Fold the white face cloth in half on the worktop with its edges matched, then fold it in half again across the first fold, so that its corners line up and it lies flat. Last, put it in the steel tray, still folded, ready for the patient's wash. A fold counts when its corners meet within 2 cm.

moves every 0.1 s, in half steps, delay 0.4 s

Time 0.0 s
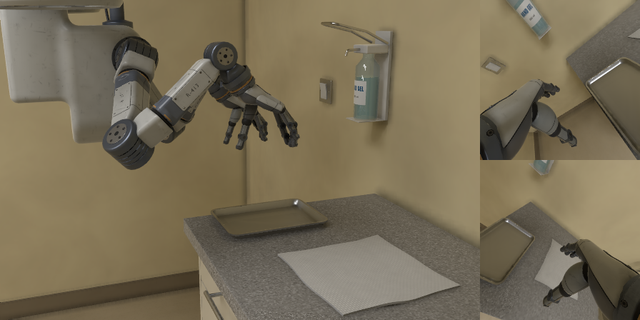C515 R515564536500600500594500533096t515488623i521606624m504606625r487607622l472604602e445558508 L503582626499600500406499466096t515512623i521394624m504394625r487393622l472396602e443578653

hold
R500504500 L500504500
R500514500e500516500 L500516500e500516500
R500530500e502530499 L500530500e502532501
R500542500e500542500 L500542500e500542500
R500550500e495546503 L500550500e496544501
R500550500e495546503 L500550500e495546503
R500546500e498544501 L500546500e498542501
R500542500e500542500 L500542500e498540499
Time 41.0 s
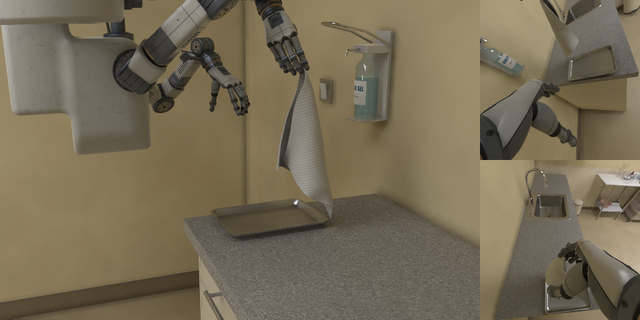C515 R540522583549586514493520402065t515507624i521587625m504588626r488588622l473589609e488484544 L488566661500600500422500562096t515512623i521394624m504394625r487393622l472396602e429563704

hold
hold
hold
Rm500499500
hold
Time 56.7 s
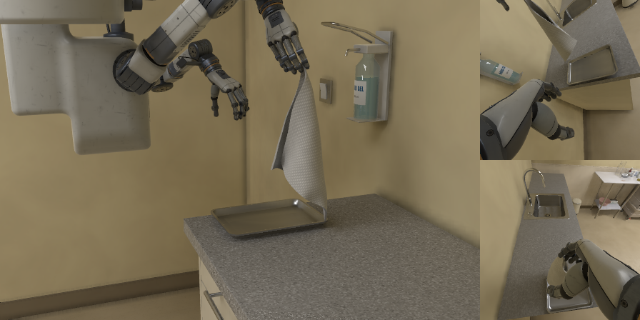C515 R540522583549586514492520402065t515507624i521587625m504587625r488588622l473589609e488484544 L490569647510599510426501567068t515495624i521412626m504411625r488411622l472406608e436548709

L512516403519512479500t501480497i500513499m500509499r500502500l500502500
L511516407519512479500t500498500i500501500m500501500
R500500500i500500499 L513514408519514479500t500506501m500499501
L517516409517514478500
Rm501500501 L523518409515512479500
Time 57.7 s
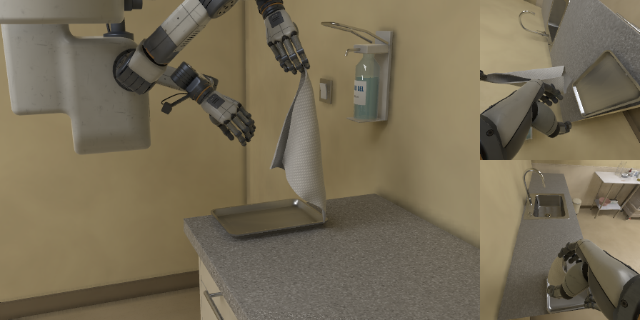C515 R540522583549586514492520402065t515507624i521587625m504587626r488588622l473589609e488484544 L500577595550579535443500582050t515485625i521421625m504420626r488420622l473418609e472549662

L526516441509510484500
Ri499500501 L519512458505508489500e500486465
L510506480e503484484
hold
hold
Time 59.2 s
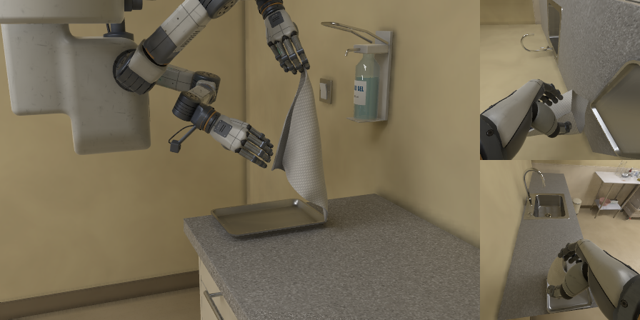C515 R540522583549586514493520402065t515507624i521587625m504587625r488588622l473589609e488484544 L511582569570562536454500589050t515486625i521421625m504420626r488420622l473418609e473545640

hold
hold
Rm500499500
hold
hold
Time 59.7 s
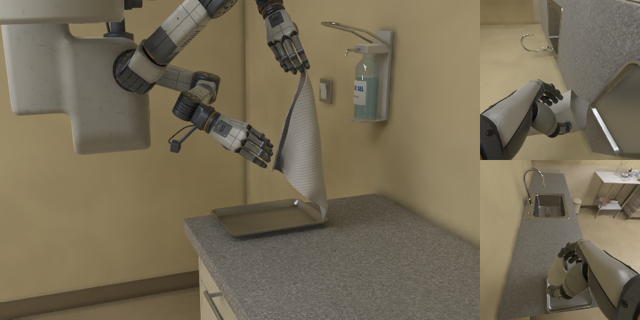C515 R540522583549586514493520402065t515507624i521587625m504587625r488588622l473589609e488484544 L511582569570562536454500589050t515486625i521421625m504420626r488420622l473418609e473545640

Ri499500501
hold
Rm501500500
hold
hold
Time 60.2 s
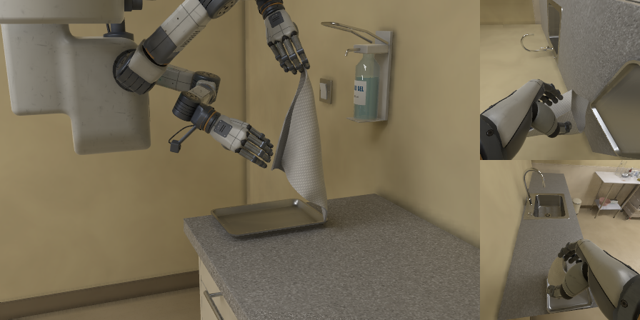C515 R540522583549586514493520402065t515507624i521587625m504587625r488588622l473589609e488484544 L511582569570562536454500589050t515486625i521421625m504420626r488420622l473418609e473545640

hold
Ri500500499
hold
hold
hold
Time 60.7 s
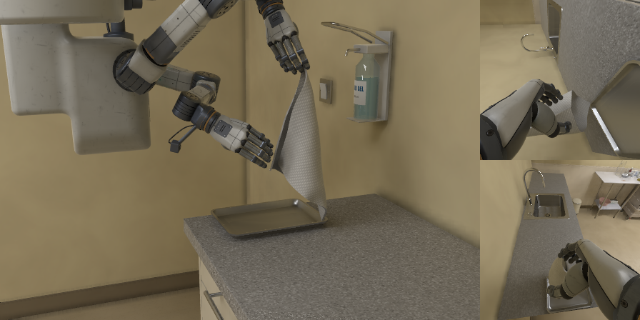C515 R540522583549586514493520402065t515507624i521587626m504587625r488588622l473589609e488484544 L511582569570562536454500589050t515486625i521421625m504420626r488420622l473418609e473545640

hold
hold
hold
hold
hold
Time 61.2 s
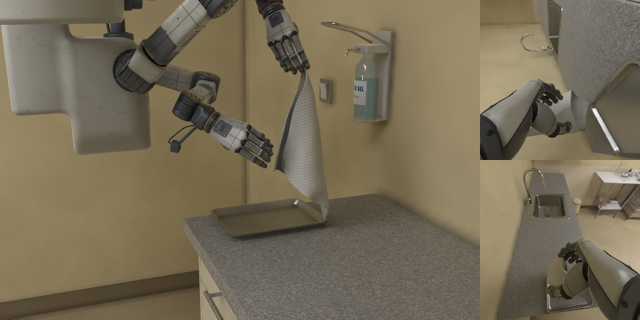C515 R540522583549586514493520402065t515507624i521587625m504587625r488588622l473589609e488484544 L511582569570562536454500589050t515486625i521421625m504420626r488420622l473418609e473545640

hold
hold
hold
Ri499500501
hold
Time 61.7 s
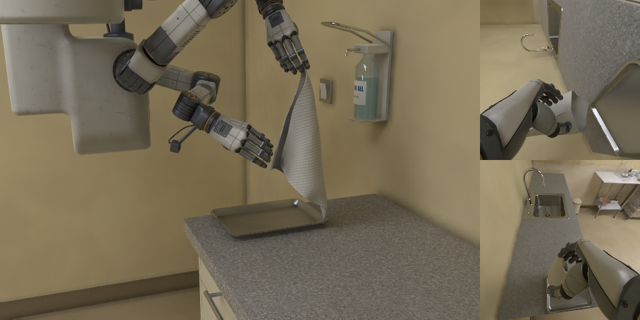C515 R540522583549586514493520402065t515507624i521587625m504587625r488588622l473589609e488484544 L511582569570562536454500589050t515486625i521421625m504420626r488420622l473418609e473545640

hold
hold
hold
Rm500500501
Ri499499499
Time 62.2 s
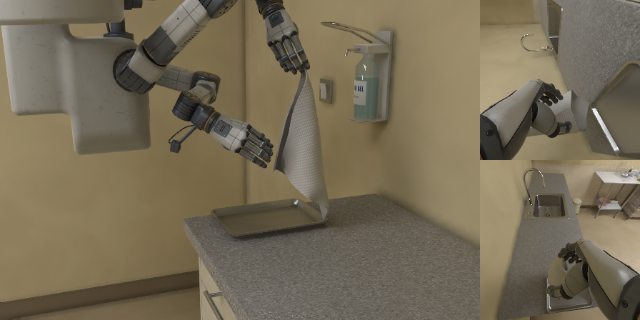C515 R540522583549586514493520402065t515507624i521587626m504587625r488588622l473589609e488484544 L511582569570562536454500589050t515486625i521421625m504420626r488420622l473418609e473545640

hold
Rm500500499
hold
hold
hold
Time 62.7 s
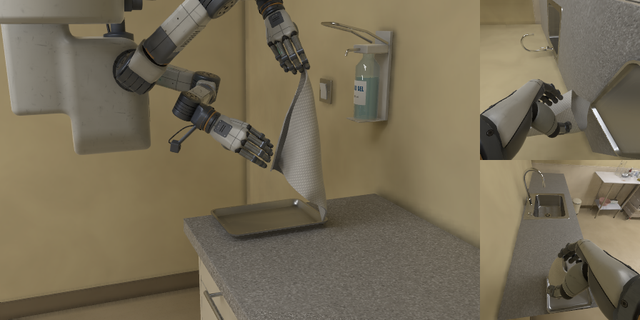C515 R540522583549586514493520402065t515507624i521587626m504587626r488588622l473589609e488484544 L511582569570562536454500589050t515486625i521421625m504420626r488420622l473418609e473545640

hold
Rm501500500
hold
hold
Ri500500501
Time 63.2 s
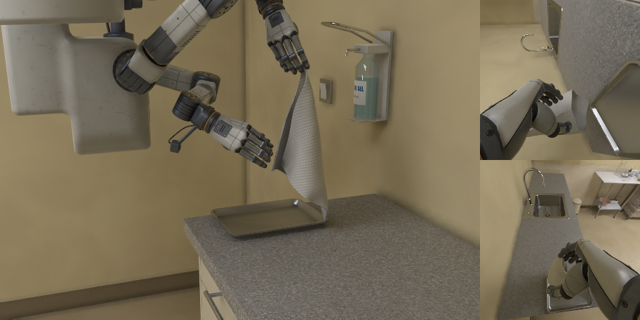C515 R540522583549586514493520402065t515507624i520586625m503587625r488588622l473589609e488484544 L511582569570562536454500589050t515486625i521421625m504420626r488420622l473418609e473545640

hold
hold
Rm501500500
Ri500500499
hold
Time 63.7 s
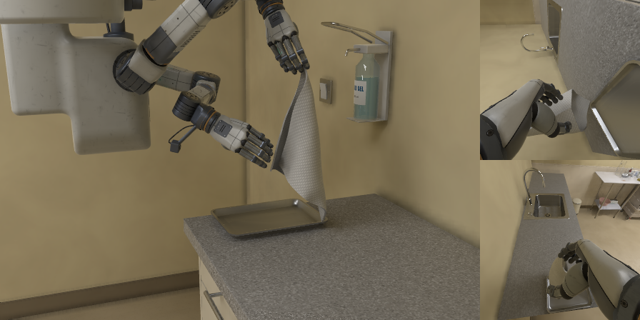C515 R540522583549586514493520402065t515507624i521587626m504587625r488588622l473589609e488484544 L511582569570562536454500589050t515486625i521421625m504420626r488420622l473418609e473545640

hold
hold
hold
hold
Ri500501500
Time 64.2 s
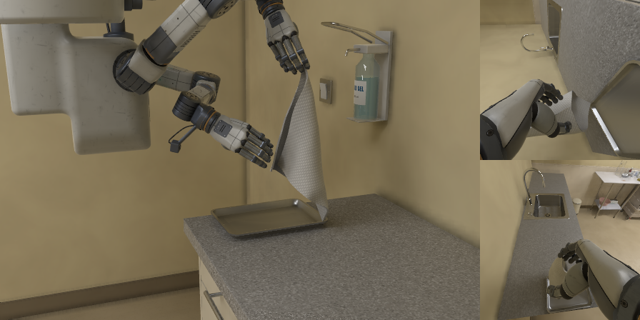C515 R540522583549586514493520402065t515507624i521586625m504587625r488588622l473589609e488484544 L511582569570562536454500589050t515486625i521421625m504420626r488420622l473418609e473545640

hold
hold
hold
Ri499500500
hold
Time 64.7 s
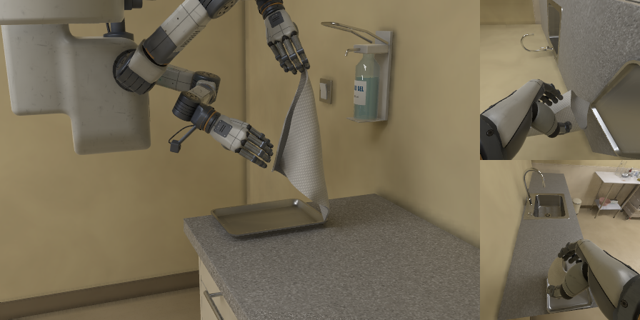C515 R540522583549586514493520402065t515507624i521587625m504587625r488588622l473589609e488484544 L511582569570562536454500589050t515486625i521421625m504420626r488420622l473418609e473545640

hold
Rm499500500
hold
hold
Rm501500500
